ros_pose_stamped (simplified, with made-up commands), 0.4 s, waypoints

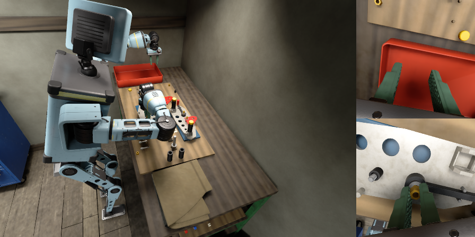R 363 25 91, 0 0 -100, 49 -87 0, 13. L 545 537 203, 0 0 -100, -100 2 0, 40. Base. Camera 164 -874 903, 32 67 -67, 93 -35 9
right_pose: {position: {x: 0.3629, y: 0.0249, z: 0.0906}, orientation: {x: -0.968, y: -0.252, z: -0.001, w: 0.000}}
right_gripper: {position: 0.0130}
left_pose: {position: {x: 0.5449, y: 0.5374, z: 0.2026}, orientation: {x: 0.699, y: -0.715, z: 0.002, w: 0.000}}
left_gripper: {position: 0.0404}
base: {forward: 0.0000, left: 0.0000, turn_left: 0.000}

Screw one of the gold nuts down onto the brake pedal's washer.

right_pose: {position: {x: 0.3624, y: 0.0242, z: 0.0894}, orientation: {x: -0.977, y: 0.212, z: 0.001, w: 0.003}}
right_gripper: {position: 0.0001}
left_pose: {position: {x: 0.5447, y: 0.5372, z: 0.2031}, orientation: {x: 0.698, y: -0.717, z: 0.001, w: 0.000}}
